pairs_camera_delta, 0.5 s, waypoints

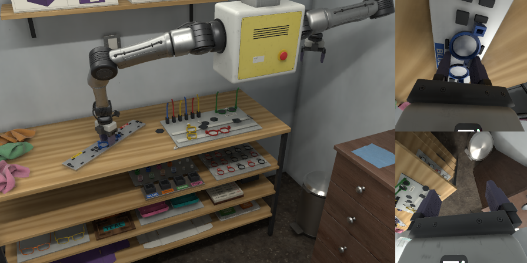R 605 -386 1936, -1 86 51, 98 10 -15, 94. L -433 41 1758, -1 85 52, 85 28 -45, 41. Base. Camera 959, 0 -86 -51

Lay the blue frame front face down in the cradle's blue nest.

R: position x=+0 y=+0 z=+0 | L: position x=+0 y=+0 z=+0 rotation rx=+0.2 ry=+0.0 rz=+0.1 grip=+15 | base forward=+0 left=+0 turn_left=+0.0
